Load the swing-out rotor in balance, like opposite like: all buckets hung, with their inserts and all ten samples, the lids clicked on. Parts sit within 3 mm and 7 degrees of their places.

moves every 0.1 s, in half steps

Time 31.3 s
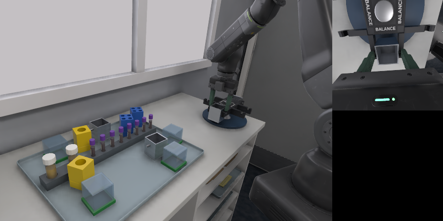C525 R564588463500600500576500435065e578458404

hold
hold
R498498498
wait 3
R502484498
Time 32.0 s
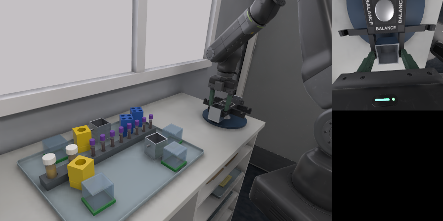C525 R564588462500600500576500435065e577458404

R499468496
R484462482
R468464466
R447470447
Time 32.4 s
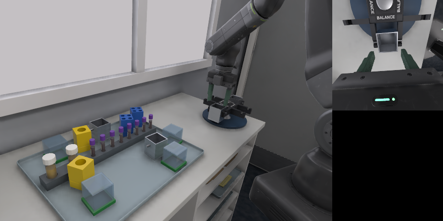C525 R559580458500600500576500435065e578455398

R433478431500502500500
R424486421500504500500
R422492421500504500500
R422496421500504500500
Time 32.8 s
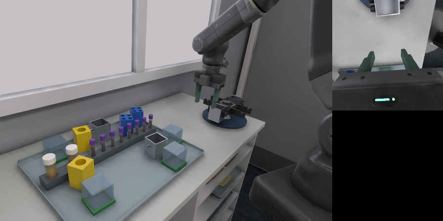C525 R542578441501600501575500434065e573451387

R422498421500506502500
R422500421500506502500
R424504421498504502500
R424506421498504500500
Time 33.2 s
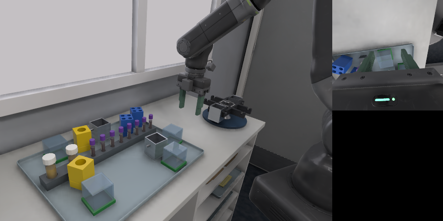C525 R525578424500600500572500431065e567451378

R422508421498506500500
R422510421500506502500
R423512423500504502500
R431514428
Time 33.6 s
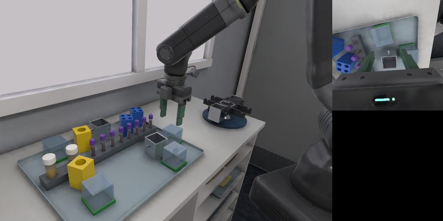C525 R508581407501600501570500428065e559453371

R440516438498502502500
R454516454
R472514470
R488506486
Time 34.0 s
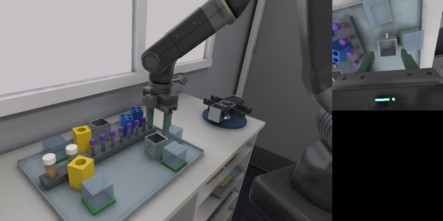C525 R499584398500600500569500428065e552456367

hold
R502498500500500500500
hold
R502502498
R504512499
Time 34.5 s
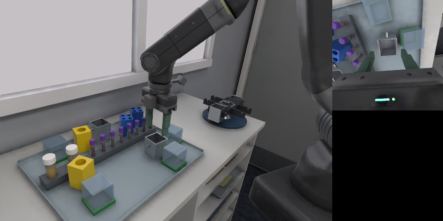C525 R499584398500600500569500428065e551456366

R504526501500502500500
R502538500
R502544500
R502540500
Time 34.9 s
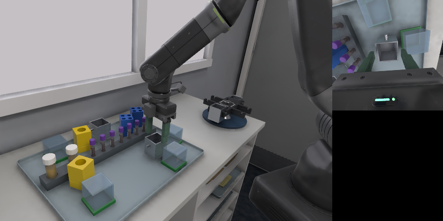C525 R499592398500600500568500427065e546460368

R502532500
R502522500
R504514499
hold
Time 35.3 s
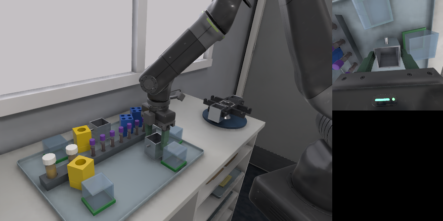C525 R499598398500600500568500427065e542463369

R502500498
R502498500500500500494
hold
R502498500500500500494
hold
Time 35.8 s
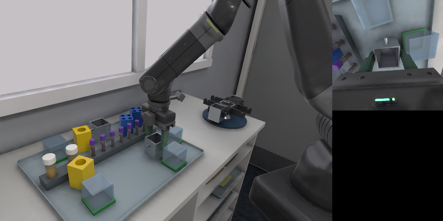C525 R499598398501600500568500427059e542463369

R502498498500500502494
R502500498500500502494
hold
R502498500500500500494
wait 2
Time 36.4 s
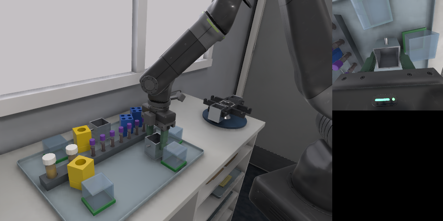C525 R499598398500600500568500427054e542463369

R502498500500500500494
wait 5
R504498501
hold
R502498500
hold
R502496500
R502484500
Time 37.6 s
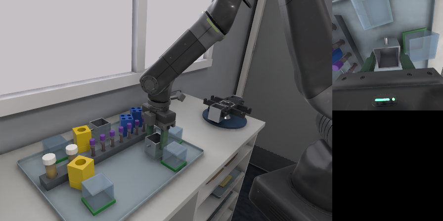C525 R499598399500600500568500427054e542463369

R502466500
R502440498
R502420498
R504420501
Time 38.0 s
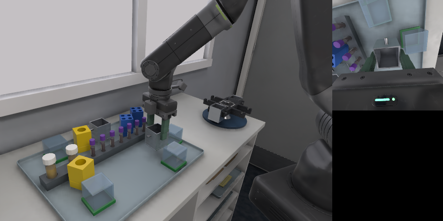C525 R499586398500600500568500427054e550457367

R511434506
R532450520
R554462535
R574470550
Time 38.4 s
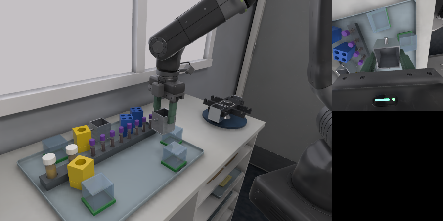C525 R505575403500600500568500427054e561451367

R585476558500498500500
R591480560
R593484561502498498500
R593486563502498498500
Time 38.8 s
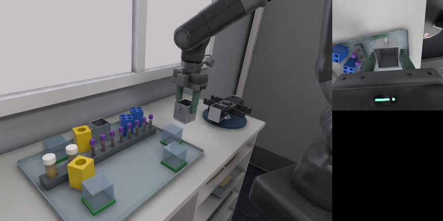C525 R524571415500600500569500428054e572447370

R591488562500496500500
R593490563500496500500
R593492563
R593494563500496498500
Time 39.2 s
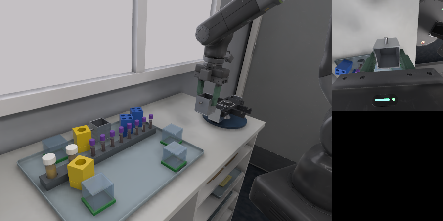C525 R544569429499600499571500429054e581445374

R593496563
R593496563502496498500
R593498563
R593500563500498500500
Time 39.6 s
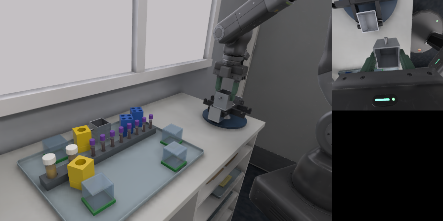C525 R564568442500600500573500431054e587445380

R593502563500498500500
R591506562
R591510562502496498500
R583514557
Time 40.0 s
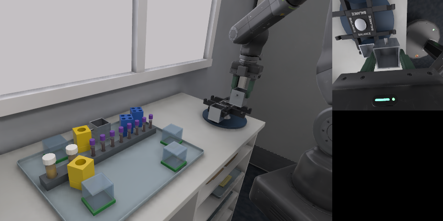C525 R583570456499600500574500433054e592448389

R572518550
R550522535
R530520518
R511512506
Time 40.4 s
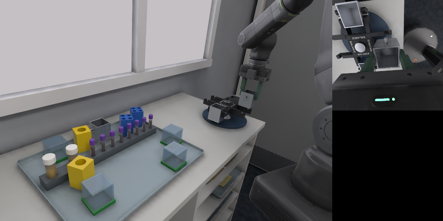C525 R595574464500600500574500433054e595451397

R502504500500500500500
hold
R500498498
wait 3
R499498496
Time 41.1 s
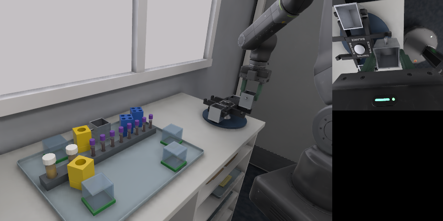C525 R595575464500600500574500433054e595451398

hold
hold
hold
R500504498
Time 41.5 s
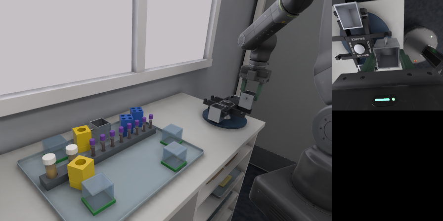C525 R595575464500600500574500433054e595451398

R498514498
R498520498
R500522498
R500528498
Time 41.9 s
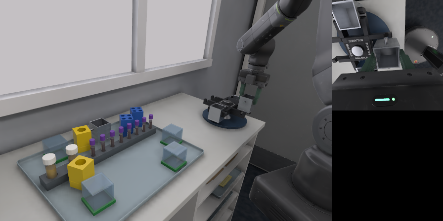C525 R595580464500600500574500433054e594453401

R500538498
R500542498
R500540498
R501532496
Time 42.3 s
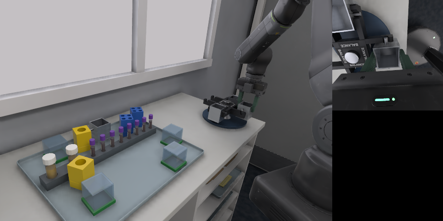C525 R595589464500600500574500433054e593457407

R501524496
R500514498500496500500
R500508498500494500500
hold
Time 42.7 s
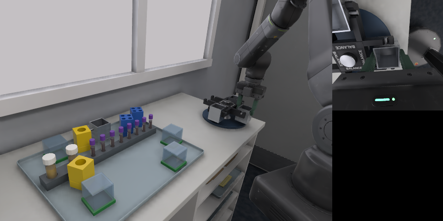C525 R595592464500600500575500434054e592458410

hold
R500500498500498500511
hold
hold
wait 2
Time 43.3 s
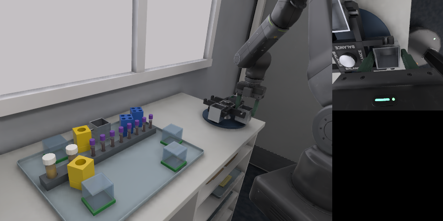C525 R595593464500600499576500435065e592459410

R500498498500498500500
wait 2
R500482498
R500464498
R498450498
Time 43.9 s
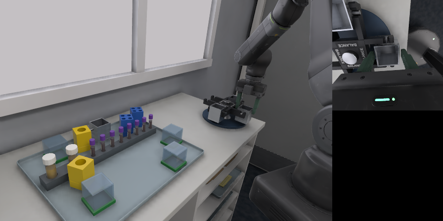C525 R595589464500600499576500435065e593457408

R493444495500500500503
R471452488
R444466480
R419478473
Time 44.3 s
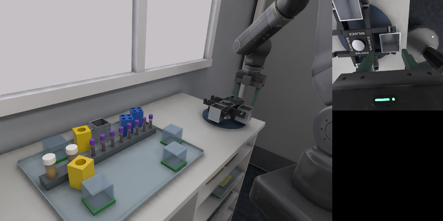C525 R589579462500600500576500435068e591452399

R403484467
R396488464
R394492464
R394496466
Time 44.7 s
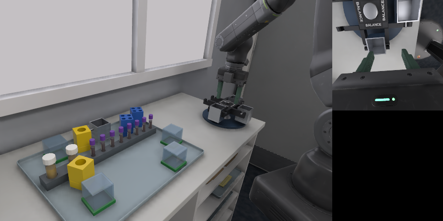C525 R567577455500600500576500435068e583451393

R394498466
R394498466
R394498466500502500500
R396500464
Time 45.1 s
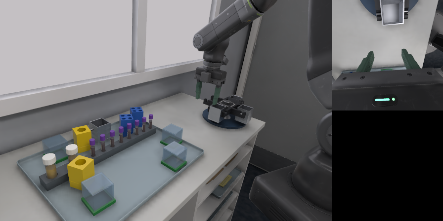C525 R543576448501600500576499435068e573453389

R396500466
R396500466
R396502466
R396504466
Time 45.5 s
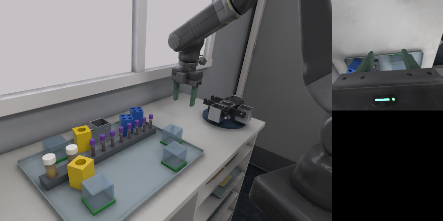C525 R520577441501600500576499435068e562456387

R398504464500502502500
R398504464
R396504466
R396506466
